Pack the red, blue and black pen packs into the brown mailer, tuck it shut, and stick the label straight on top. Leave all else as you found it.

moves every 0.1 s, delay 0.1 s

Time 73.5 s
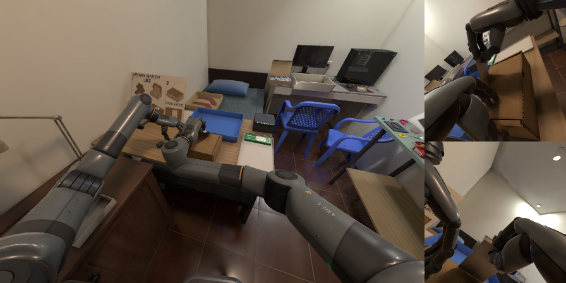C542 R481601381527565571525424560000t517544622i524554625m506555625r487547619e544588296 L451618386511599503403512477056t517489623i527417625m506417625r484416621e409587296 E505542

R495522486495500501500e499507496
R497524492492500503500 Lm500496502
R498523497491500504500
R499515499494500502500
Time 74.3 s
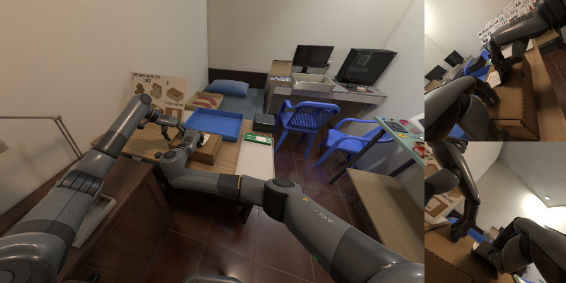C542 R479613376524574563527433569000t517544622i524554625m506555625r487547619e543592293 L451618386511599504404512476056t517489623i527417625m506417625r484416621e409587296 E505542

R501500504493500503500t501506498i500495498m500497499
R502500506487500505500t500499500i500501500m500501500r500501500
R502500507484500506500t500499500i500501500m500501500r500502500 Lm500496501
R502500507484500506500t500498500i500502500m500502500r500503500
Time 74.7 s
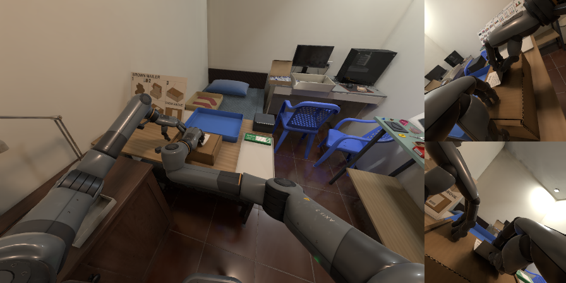C542 R479613377519585550532447579000t517542622i524556625m506557625r487548619e543591294 L451618386511599504404512476056t517489623i527417625m506417625r484416621e409587296 E505542

R503500508484500506500t500498500i500502500m500502500r500503500
R503500508484500505500t500493501i501506500m500505500r499508501e497491505 Lm500496502
R503500508484500505500t500484501i501511500m500510499r499513501
R503500508485500506500t501476501i501515500m500513499r499517501
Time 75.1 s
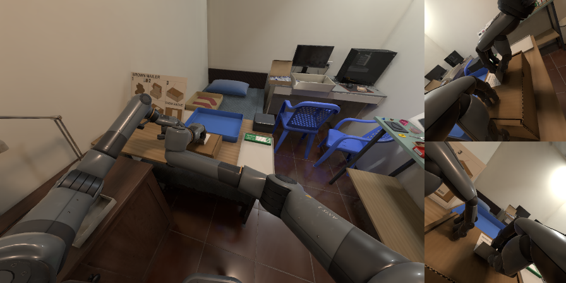C542 R480613379512594531535467588006t517538622i525560625m506560625r487554619e542589295 L451618386511599503404512476056t517489623i527417625m506417624r484416621e409587296 E505542

R503500508484500506500t501473500i501515500m500514500r498518501
R502501507485500506500t501477498m500510500r499514501
R499503505487500505500t500485498r499509501
R497505504489500504500t500494499e494488504
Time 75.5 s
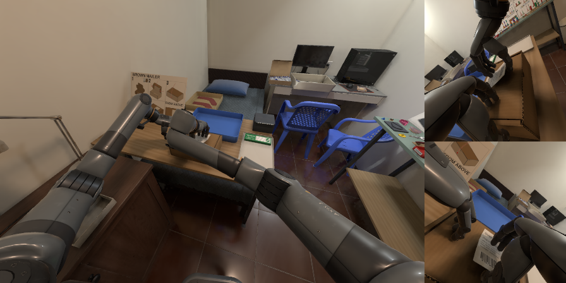C542 R480613381502600506537493593053t517507622i526576625m506576624r485575621e538584296 L451618386511599503404512476056t517489623i527417625m506417625r484416621e409587296 E505542

R497506503490500504500t500507501e498485506
R498506501491500504500t500512501e500486506
R496504493494500503500t500510501e504493504
R494502484496499502500e507503501
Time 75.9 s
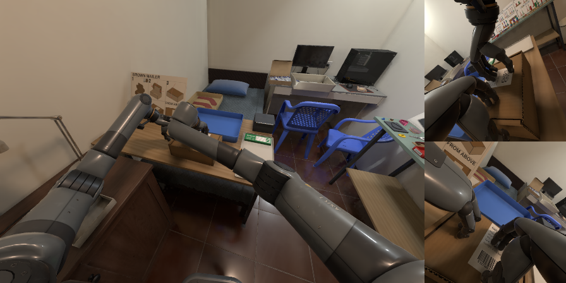C542 R479615379497600494537507593046t517515623i526577625m506577624r485577621e538579299 L451618386511599503403512476056t517489623i527417625m506417625r484416621e409587296 E505542

R493502479496499501500e506508498
R493502478497499501500e508505500
R493502478497498501500e511502501 Lm500496501
R495501482496498501500e509497503
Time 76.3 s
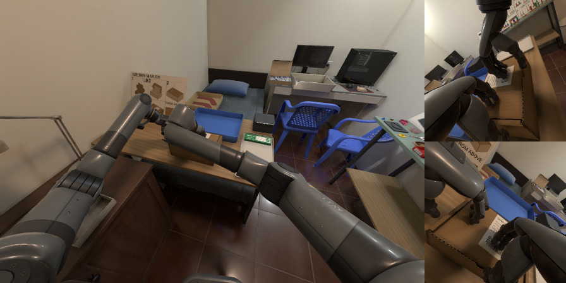C542 R475615369495599490535511593044t517516623i526577625m506577624r485577621e542582299 L451618386511599503404512476056t517489623i527417625m506417625r484416621e409587296 E505542

R500503499e506490505
R505503518e500487505
R509503528e495488504
R510502531499499500500
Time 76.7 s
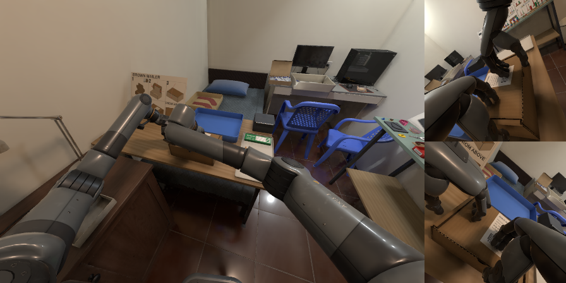C542 R477615373495599488534513593042t517516623i526573624m506576624r485577621e543577301 L451618386511599504404512476057t517489623i527417625m506416624r484416621e409587297 E505542

R511502532i500505501m500501501
R511503532500499500500i501506501 Lm500497502
R511503531m500502501
R510503528500499500500i501507501 Lm500498502
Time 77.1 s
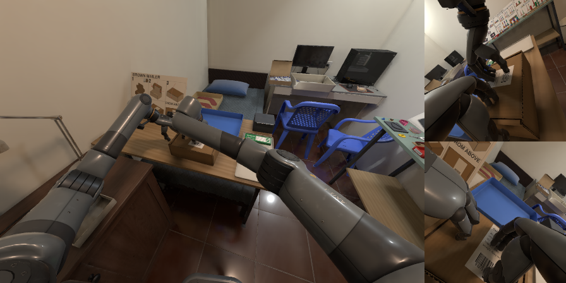C542 R481615384495599487532514594042t517517623i526574624m506576624r485577621e539573302 L451618386511599504404511476057t517489623i527417625m506416625r484416621e409587297 E505542

R506504518i501507501
R503504508i501507500
Ri501508500m500502500
Rm500502500
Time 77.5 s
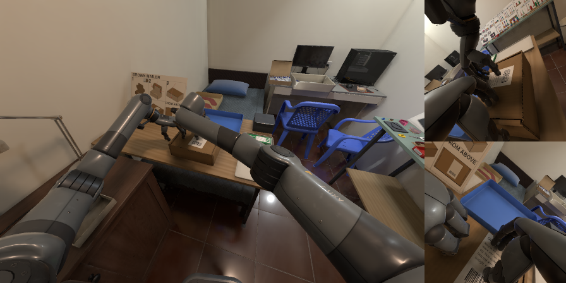C542 R482614390495599487531513594043t517517623i526576624m506577625r485577621e534569301 L451618386511599504404512476056t517489623i527417625m506416625r484416621e409587297 E505542

R502502502501500500500 L500505500499500501500
R507491499505500498500 L498491501500497498500
R514479495510500496500 L494476501501493495500m500498501
R525475485512500496500i500497500m500499500e549511503 L482466502503491492500m500501499
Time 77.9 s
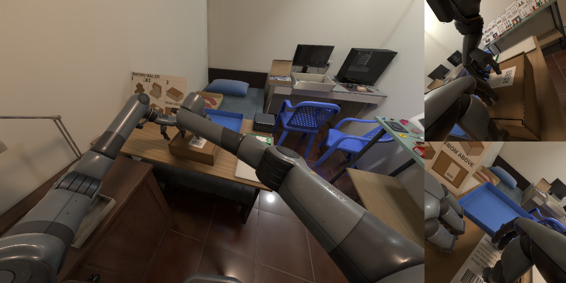C542 R486610388498600495532505595047t517517623i527582625m506578625r485577621e542571301 L450613386515599505405516471057t517489623i527417625m506414626r484416621e407587293 E505542

R534478476513500496500i500495500 L468467502503491492500m500502498
R537483472513500496500 L459474504503491492500m500502499
R538486473512500495500 L456480507503491491500
R538488474512500495500 L459484507503491491500
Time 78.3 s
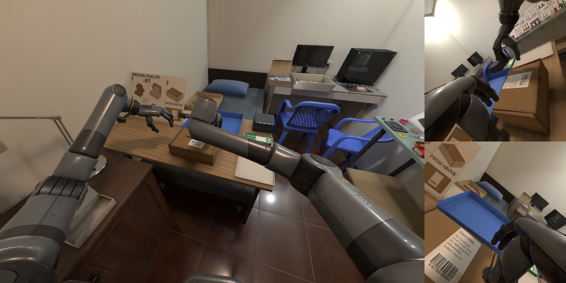C542 R501602379504599516531484594044t517517623i526577625m506577625r485577621e566578299 L434601389526596513413529460056t517489623i527417625m506417625r484416621e400586291 E505542

R538488473512500495500e546507484 L465486505503492492500
R535489474512500495500e541502484 L480492502502495495500
R530490479512501496500 L494497500501498499500
R518495488507501498500
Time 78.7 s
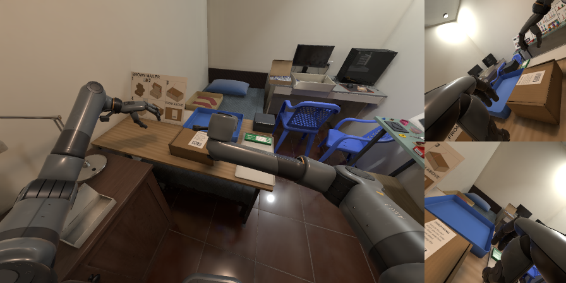C542 R516597368511593534530464589044t517517623i526577625m506577625r485577621e584580292 L425597390532593518419537454056t517489623i527417625m506417625r484416621e398585289 E505542

R506499496502500499500
hold
hold
R500499500
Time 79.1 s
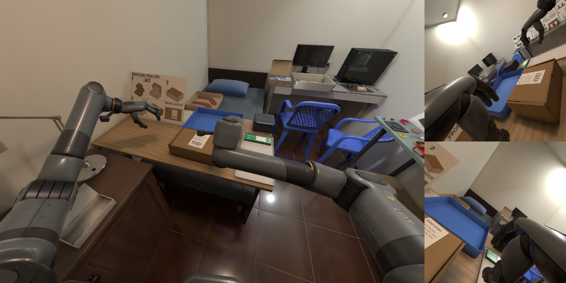C542 R517597367512593536529462588044t517517623i526577625m506577625r485577621e586581291 L425597390532593518419537454056t517489623i527417625m506417625r484416621e398585288 E505542

hold
R501499500
R501499500 L501500500
R501499499
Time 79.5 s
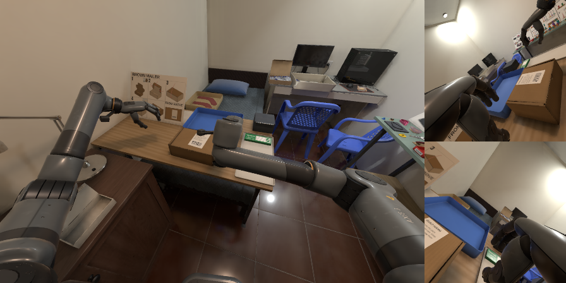C542 R518596367512593536529462588044t517517623i526577625m506577625r485577621e586580291 L425597390532593518419537454056t517489623i527417625m506417625r484416621e398585288 E505542

hold
hold
hold
R488504510494500502500 L513506498498505504500
R476508519487500504500 L527513496497510509500
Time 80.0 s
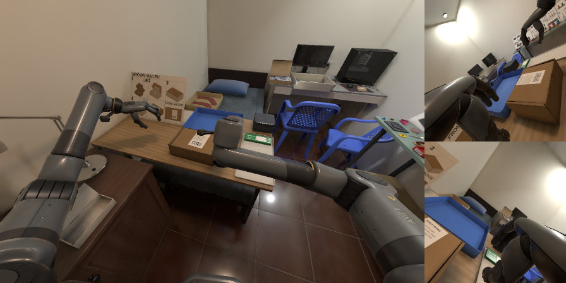C542 R517596368511593535529463588044t517517623i526577625m506577625r485577621e583580292 L426598390531593518419536454056t517489623i527417625m506417625r484416621e399585289 E505542

R469510525485500505500 L535518496496511511500
R466512528485500505500 L539521495496511511500
R463512528486500505500 L541521494496512510500
R463512528486500505500 L539521494496511510500
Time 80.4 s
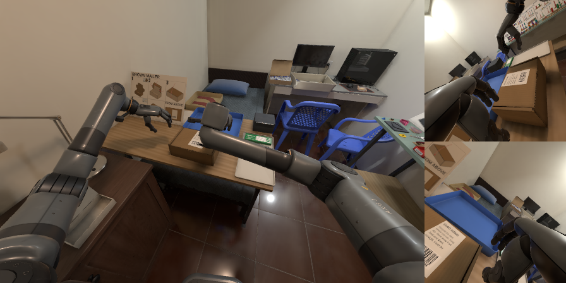C542 R503601378504599513532487594044t517517623i526577625m506577625r485577621e564577299 L441606387518598508407520468056t517489623i527417625m506417625r484416621e405585294 E505542

R464512528486500505500 L528520496497508507500
R465513527486500505500e444472506 L516519497498504504500
R472515521490500504500e452472503 L507519498
R480516515494500503500e461481496 L502517499
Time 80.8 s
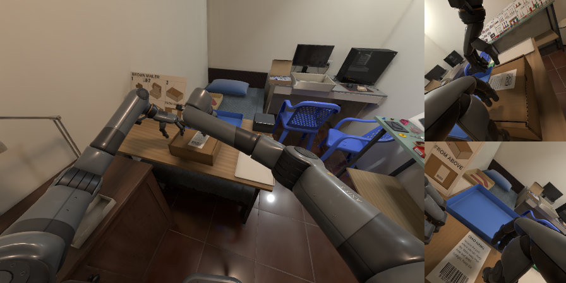C542 R488607389497600491532510594044t517517623i526577625m506577625r485577621e540566302 L451615385509600502403510477056t517489623i527417625m506417625r484416621e409586296 E505542

R490517508 L500510500
R497516503 L500504500
R500512499
R498505495 L500504500
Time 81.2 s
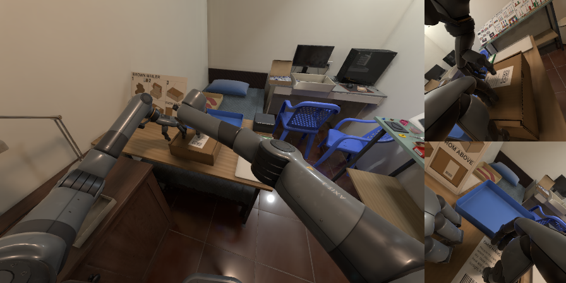C542 R484614392495599487532514594044t517517623i526577624m506577625r485577621e534566302 L452618386510599503403510477056t517489623i527417625m506417624r484416621e409587296 E505542

R497503492
R497503492
R498503494 Lm500499501
Ri500499500
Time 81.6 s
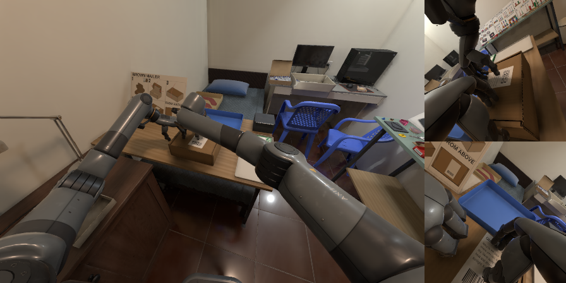C542 R483614389495599488532513594045t517517623i526578624m506577625r485577621e538568302 L452618386510599503403511477056t517489623i527417625m506418624r484416621e409587296 E505542

Lm500498501
Ri500498501
R501501500t499497501i500501501m500503500r500503500 L499502500
R506491498503500499500t499491500i501508500m500508500r499509500 L497490500501497497500
R514479496508500497500t500487500i501515499m500513500r499514500 L494475501502493494500t500502500i500498500m500496501r500498500
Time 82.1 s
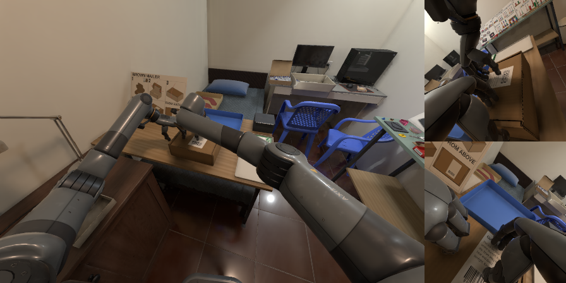C542 R483613388496599489532512594048t517515624i526578625m506579625r485579621e540568302 L452617385511599503404511476056t517489623i527417625m506417625r484416621e409588295 E505542

R525475489510500496500t500485500i501516499m500515500r499515500 L482467502503491492500t500508500i501493500m500492500r499493500
R534479480510500496500t500490500i501509500m500510500 L470468503503491491500t500512500i501489500m500489500r499489500
R538485476510500497500 L460474504503491492500i501491500
R539488475510500497500e553509490 L456479506503491492500
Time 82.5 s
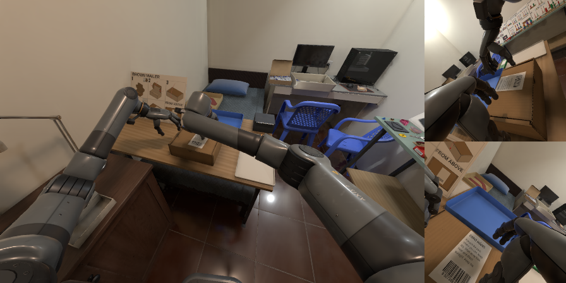C542 R495604383501600505532495595079t517499624i528595625m506594625r483595621e561573302 L442604387522597510410524465075t517498624i528408625m506407625r483408621e402587292 E505542

R539489476510500496500e550505487 L459484506503491491500
R539489475510500496500 L465487505503492492500
R540489475510500496500 L479492502503495495500
R540489476510500496500 L493496501
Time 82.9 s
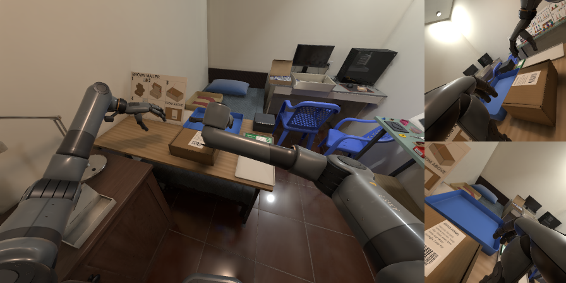C542 R510600373505598519532480593080t516499623i528595625m506595625r483595621e578575297 L427598389531594516418535456080t517502623i528405625m506405625r483405621e399585289 E505542

R537490477510500496500 L500499500500499500500
R531492480509501496500e531497481 L501500500
R518496488506501497500
hold
